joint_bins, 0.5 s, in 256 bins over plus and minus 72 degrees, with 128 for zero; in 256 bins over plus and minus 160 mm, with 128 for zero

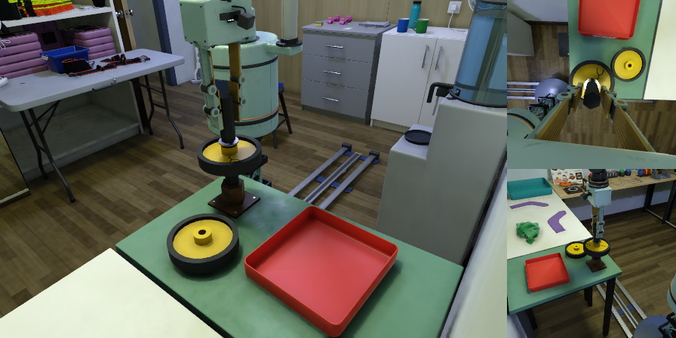R joints -40 30 132 0 18 137, 456 355 252, 0 0 -100, 99 -12 0, 46. Torso joints 256. Camera 979 869 553, -65 -55 -53, -62 78 -5

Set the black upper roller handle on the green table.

128 128 128 128 128 127 31 128
